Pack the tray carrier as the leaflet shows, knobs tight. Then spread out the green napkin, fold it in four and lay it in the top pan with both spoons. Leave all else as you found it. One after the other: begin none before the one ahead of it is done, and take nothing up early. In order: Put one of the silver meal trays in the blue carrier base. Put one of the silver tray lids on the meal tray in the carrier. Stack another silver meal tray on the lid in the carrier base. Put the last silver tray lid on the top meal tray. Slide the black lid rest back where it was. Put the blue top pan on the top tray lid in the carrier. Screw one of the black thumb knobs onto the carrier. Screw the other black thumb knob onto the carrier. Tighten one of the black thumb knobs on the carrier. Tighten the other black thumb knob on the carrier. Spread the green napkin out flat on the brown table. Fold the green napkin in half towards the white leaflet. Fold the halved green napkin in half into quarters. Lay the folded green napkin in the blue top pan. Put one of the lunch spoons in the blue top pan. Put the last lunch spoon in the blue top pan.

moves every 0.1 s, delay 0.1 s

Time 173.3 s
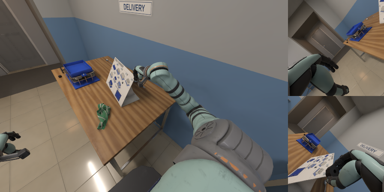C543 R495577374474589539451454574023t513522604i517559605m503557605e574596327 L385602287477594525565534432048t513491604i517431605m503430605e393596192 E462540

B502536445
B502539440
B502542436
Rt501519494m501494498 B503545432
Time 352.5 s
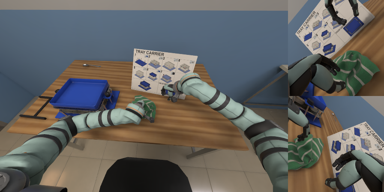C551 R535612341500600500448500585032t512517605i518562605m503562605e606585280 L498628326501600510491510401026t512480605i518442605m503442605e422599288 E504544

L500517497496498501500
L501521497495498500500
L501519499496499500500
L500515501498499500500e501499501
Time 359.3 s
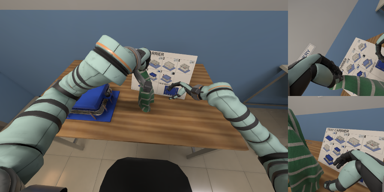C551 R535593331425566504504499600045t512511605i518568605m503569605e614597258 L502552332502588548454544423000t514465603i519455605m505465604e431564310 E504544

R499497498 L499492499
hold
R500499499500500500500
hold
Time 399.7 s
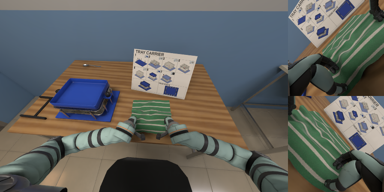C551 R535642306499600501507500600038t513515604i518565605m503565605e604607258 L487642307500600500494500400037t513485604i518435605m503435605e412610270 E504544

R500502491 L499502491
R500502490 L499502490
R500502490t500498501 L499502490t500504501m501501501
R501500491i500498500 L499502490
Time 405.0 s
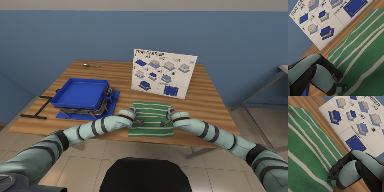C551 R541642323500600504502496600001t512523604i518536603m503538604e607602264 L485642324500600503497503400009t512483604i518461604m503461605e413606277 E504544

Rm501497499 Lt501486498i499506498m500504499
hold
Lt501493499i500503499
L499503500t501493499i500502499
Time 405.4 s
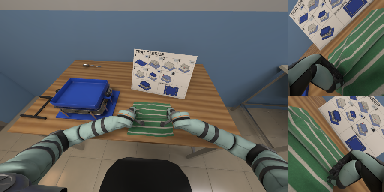C551 R541642323500600504502496600001t512524604i517536603m504537605e607602264 L485642324500600503497503400000t513474603i517466602m503464604e413606277 E504544

Rt501509498
Lt501493499
hold
R500502500t502514496i499492496m500496498 L499501500t501488497i499504498m501503498e498497502
R500497500t502518495i499490495m500494497 L499497500t502484494i499507496m501504497
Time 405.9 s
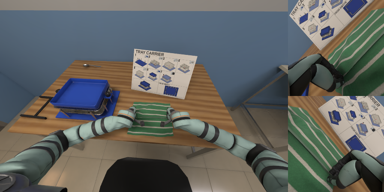C551 R541642323500600504502496600000t512524604i517536603m504537605e607602264 L485642324500600503497503400000t513474604i517467602m503464604e413606277 E504544

R500490500 L499489501t502484494
R500481499t502518495e502494505 L500479499m501505497
R500477497t502518494e502493507 L500477498t503485495
R500482497 L500483498
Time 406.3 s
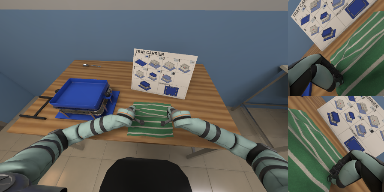C551 R540637322500600504502496600000t513525604i517537604m505537605e607600264 L485637323500600503497503400000t511471603i517466602m503464604e413605277 E504544

R500490499 L500490499
hold
R500498500
hold
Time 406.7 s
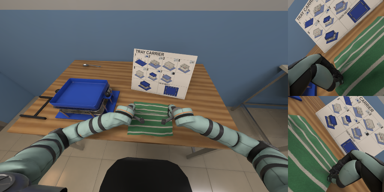C551 R541633322500600504502496600000t513526604i517537604m505537605e607599265 L485633323500600503497503400000t511471603i517466602m503464604e414605277 E504544

hold
hold
hold
L500496501499500500500t503488496i500505497m501502498
L501494503498500500500t502491498i500498500m501498499
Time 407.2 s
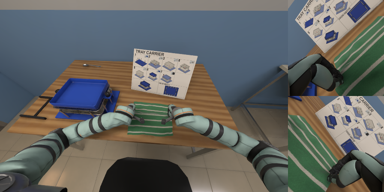C551 R541633322500600504502496600000t513526604i517537604m505537605e607599265 L485633324500600503497503400000t511471603i517466602m503464604e414605278 E504544

L501499502t501501501i501486503m500487501
L500506500t501510501i501478503m500482501
L499510499t501517501i501474502m500480501
L499511499t501517500i501478500m501482500
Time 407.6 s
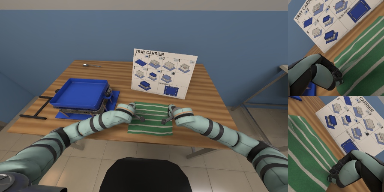C551 R541633322500600504502496600000t513526604i517537604m505537605e607599265 L485634325500600502497502400013t512475604i517449605m503449605e414605278 E504544

L500511499t500511500i501487500m500486500
L500511499m500492500
L500510499
L500508499e499499501
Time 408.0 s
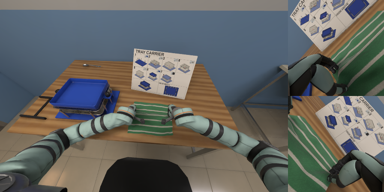C551 R541633322500600504502496600000t513526604i517537604m505537605e607599265 L485640325500600502497502400043t512489604i518432606m503433605e414606277 E504544

L500505498e499498501
Lm500499500
hold
Lt500496500i500503500m500503500
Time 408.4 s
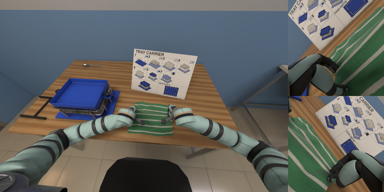C551 R541633322500600504502496600000t513526604i517537604m505537605e607599265 L485642324500600502497502400045t512489604i518432606m503432605e413606277 E504544

Lt500495500i500505500m500505500
Lt500495500i500505500
L500499500t500496500i500506500m500505500
Lt500496500i500506499m500505500
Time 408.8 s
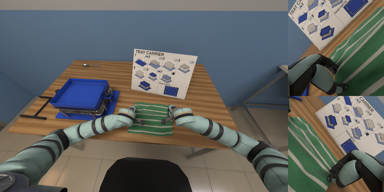C551 R541633322500600504502496600000t513526604i517537604m505537605e607599265 L485642325500600502497502400034t512484604i518438606m503437605e413606277 E504544

Lt500496500i500506500m500505500
Lt500496500i500505500m500505500
Lt500496500i500504500m500505500
Lt500496500i500506500m500505500
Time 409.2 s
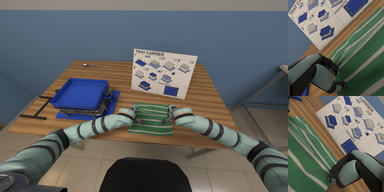C551 R541633322500600504502496600000t513526604i517537604m505537605e607599265 L485642325500600502497502400023t513480604i518444605m503444605e413606277 E504544

Lt500496500i500505500m500505500
Lt500496500i500505500m500505500
Lt500496500i500506500m500505500
Lt500496500i500506500m500505500
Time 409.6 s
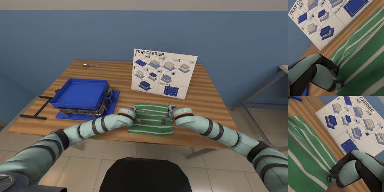C551 R541633322500600504502496600000t513526604i517537604m505537605e607599265 L485642325500600502497502400013t513476604i518451606m503450605e413606277 E504544

Lt500496500i500506500m500505500
Lt500495500i500506499m500505500
Lt500495500i500507499m500505500
Lt500495500i500506499m500505500
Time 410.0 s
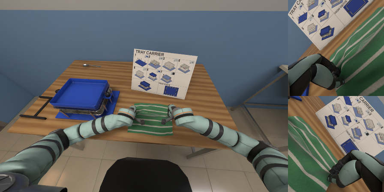C551 R541633322500600504502496600000t513526604i517537604m505537605e607599265 L485642325500600502497502400002t513471605i518457605m503455605e413606277 E504544

Lt500494500m500505500
Lt500493500i499504499m500506500
Lt500493498i499505498m500503499
Lt501484495i498510496m501506497
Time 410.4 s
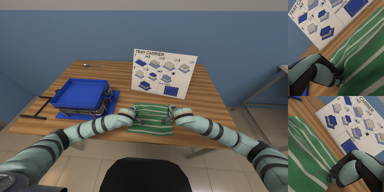C551 R541633322500600504502496600000t513526604i517537604m505537605e607599265 L485642325500600502497502400000t513471606i518458605m503458607e413606277 E504544

Lt502477491i498515493m501508495
Lt502475490i498516492m501509495
hold
hold
hold
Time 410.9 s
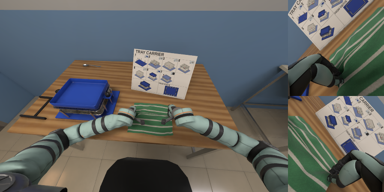C551 R541633322500600504502496600000t513526604i517537604m505537605e607599265 L485642325500600502497502400000t512470606i517459605m501459606e413606277 E504544

hold
L500495499
L500491499
L500487500499500500500
L500485500
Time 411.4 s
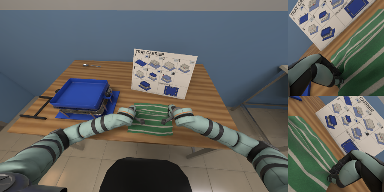C551 R541633322500600504502496600000t513526604i517537604m505537605e607599265 L485640325500600501497501400000t512470606i517459605m501459606e414606277 E504544

L500486499499500500500
L500490499t503477491i499515493
L500494500t502485494i500507497m502502498
L500497500t501502499i501490501m501488500
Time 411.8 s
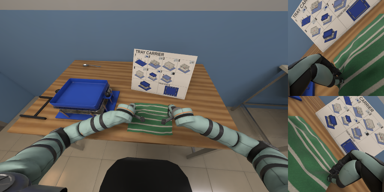C551 R541633322500600504502496600000t513526604i517537604m505537605e607599265 L485635325500600500497500400000t512470606i517459605m502459606e415605278 E504544

Lt501513499i500480500m501481500
Lt500516499i499480500m501480500
Li500485499m501487499
Lt500506500
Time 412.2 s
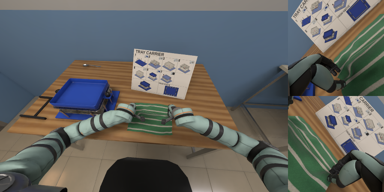C551 R541633322500600504502496600000t513526604i517537604m505537605e607599265 L485635325500600500497500400032t513483604i517439605m503438606e415605278 E504544

hold
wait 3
L500498500
hold
L500498500
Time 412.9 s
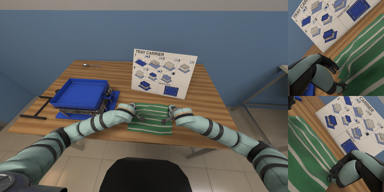C551 R541633322500600504502496600000t513526604i517537604m505537605e607599265 L485634325500600500497500400036t513485605i518436605m503436605e415605278 E504544

L500498501
hold
L500498501
hold
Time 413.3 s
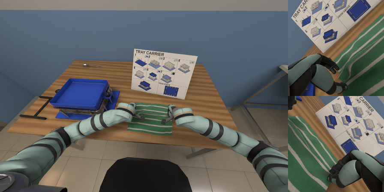C551 R541633322500600504502496600000t513526604i517537604m505537605e607599265 L485634326500600500497500400036t513485605i518436605m503436605e415605279 E504544

L500498501
hold
L499498500
L499498500
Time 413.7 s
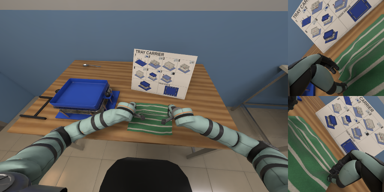C551 R541633322500600504502496600000t513526604i517537604m505537605e607599265 L485634326500600500497500400036t513485605i518436605m503436605e415605279 E504544

L500498500
L500498500
L500498500
hold
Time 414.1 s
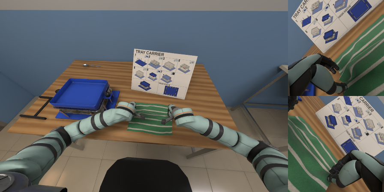C551 R541633322500600504502496600000t513526604i517537604m505537605e607599265 L485634327500600500497500400036t513485605i518436605m503436605e415605279 E504544

hold
L499500499t500503500i500498501m500497501
L498501498t500507500i500493501m500493501
L498502497i500494500m500494500
L498504497
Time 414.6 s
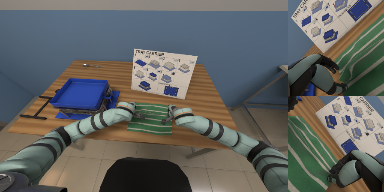C551 R541633322500600504502496600000t513526604i517537604m505537605e607599265 L485634327500600500497500400042t513488605i518433606m503433606e415605279 E504544

L498508498
L499511498m500499500e498500500
L500510499e499500500
L500508499e500500499
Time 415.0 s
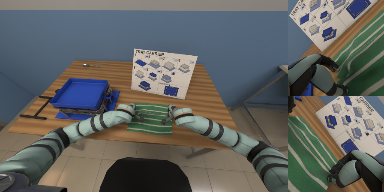C551 R541633322500600504502496600000t513526604i517537604m505537605e607599265 L484639326500600500497500400050t513492605i518429605m503430605e414605278 E504544

L500504499
L500501499
hold
Lt500497500i500503500m500503500
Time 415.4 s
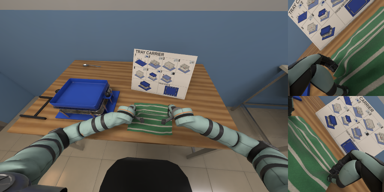C551 R541633322500600504502496600000t513526604i517537604m505537605e607599265 L484641326500600500497500400050t513492605i518429605m503429605e413605278 E504544

L500498499t500495500i500506500m500505500
Lm500505500
Lt500496500i500505500m500505500
Lt500496500i500505500m500505500
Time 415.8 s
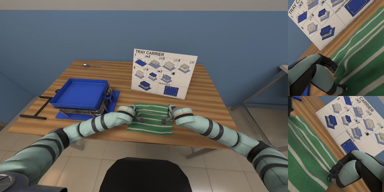C551 R541633322500600504502496600000t513526604i517537604m505537605e607599265 L485641326500600500497500400040t513487605i518435605m503435605e413605278 E504544

Lt500496500i500505500m500505500
Lt500496500i500505500m500505500
Lt500496500i500504500m500505500
Lt500495500i500504500m500505500
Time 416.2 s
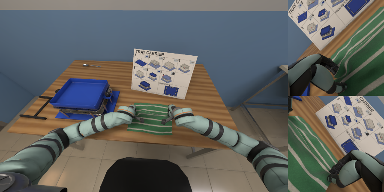C551 R541633322500600504502496600000t513526604i517537604m505537605e607599265 L485641326500600500497500400029t513483605i518441605m503441605e413605278 E504544

Lt500495500i500504500m500505500
Lt500495500i500504500m500505500
Lt500495500i500504500m500505500
Lt500495500i500505500m500505500
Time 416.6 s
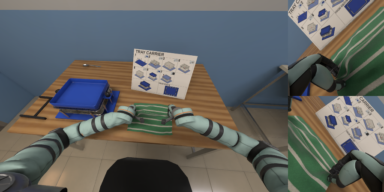C551 R541633322500600504502496600000t513526604i517537604m505537605e607599265 L485641326500600500497500400018t513477605i518446605m503447606e413605278 E504544

Lt500495500i500505500m500506500
Lt500495500i500505500m500506500
Lt500495500i500505500m500506500
Lt500494500i500505500m500506500
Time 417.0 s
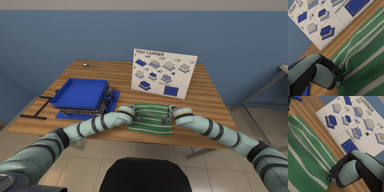C551 R541633322500600504502496600000t513526604i517537604m505537605e607599265 L485641326500600500497500400006t513472605i518452605m503454606e413605278 E504544

Lt499494500i500505500m500506500
Lt499494500i500506500m500506500
Lt499493499i500506499m500506499
Lt500496499i500507498
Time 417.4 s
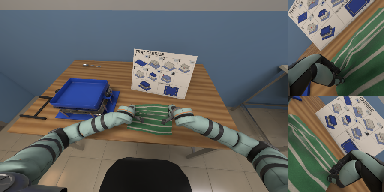C551 R541633322500600504502496600000t513526604i517537604m505537605e607599265 L485641326500600500497500400001t513470606i518455606m503458607e413605278 E504544

Lt500489497i499505498m501505497
Lt501482494i498510496m501507496
Lt502474490i498513494m501509495
Lt502474490i498515494m501510495
hold
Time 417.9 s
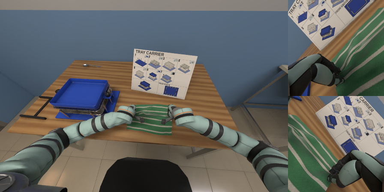C551 R541633322500600504502496600000t513526604i517537604m505537605e607599265 L485641326500600500497500400000t514470606i521457606m505458607e413605278 E504544

Lt501473489m500511494
hold
Li498514494
hold
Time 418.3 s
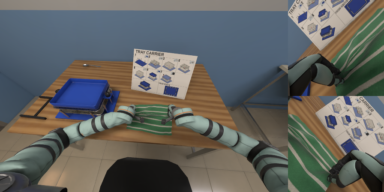C551 R541633322500600504502496600000t513526604i517537604m505537605e607599265 L485641326500600500497500400000t512470606i518457606m501458607e413605278 E504544

hold
hold
R500493499 L499494499
R500486499499501500500 L499487499
R500479500 L500478499
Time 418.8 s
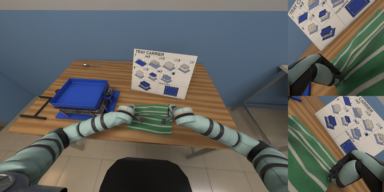C551 R541631322500600503503497600000t513526604i517537604m505537605e607599266 L484638326500600500497500400000t512470606i517457606m501458607e413605278 E504544

R499473500499501500500 L500472498500501500500
R499470499 L500470498e502494509
R499470499499501500500 L500469499500501500500e503493511
R500470500499501500500 L500469499e504494510
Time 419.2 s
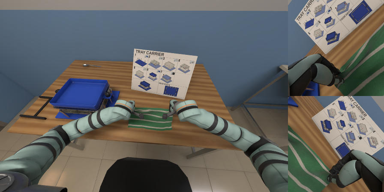C551 R541619322500600502504498600000t513526604i517537604m505537605e606596270 L484626326500600500496500400000t512470606i517457606m501458607e414603281 E504544

R500471500499501500500 L500471499500501500500
R499477500499501500500 L500476499
R499484499 L499483498
R500491499 L499491499
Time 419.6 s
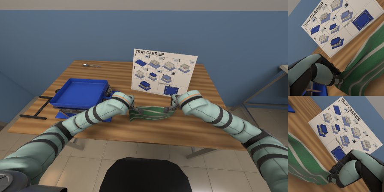C551 R540610322500600501505499600000t513526604i517537604m505537605e605593274 L484617326500600500495500400000t512470606i517457606m501458607e416601284 E504544

R500496499 L500496499500501500500
hold
hold
hold
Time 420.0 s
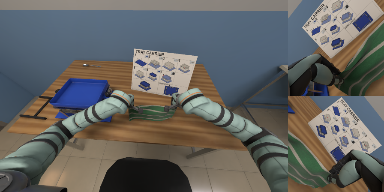C551 R541608322500600501505499600000t513526604i517537604m505537605e605592276 L484615325500600500494500400000t512470606i517457606m501458607e416601285 E504544

hold
hold
hold
hold
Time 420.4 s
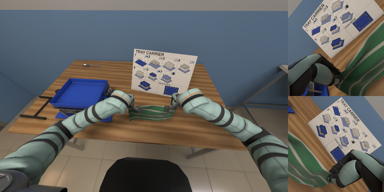C551 R541608322500600501505499600000t513526604i517537604m505537605e605592276 L484615325500600500494500400000t512470606i517457606m501458607e416601285 E504544

hold
hold
hold
hold
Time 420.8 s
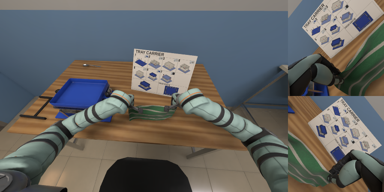C551 R541609322500600501505499600000t513526604i517537604m505537605e605592276 L484615325500600500494500400000t512470606i517457606m501458607e416601285 E504544

hold
hold
hold
hold
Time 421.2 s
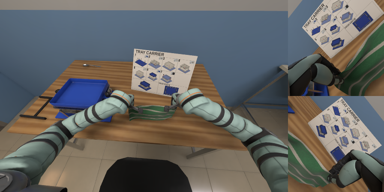C551 R541609322500600501505499600000t513526604i517537604m505537605e605592276 L484615325500600500494500400000t512470606i517457606m501458607e416601285 E504544

hold
hold
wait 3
R500498498 L500498498
R499497492 L500497492
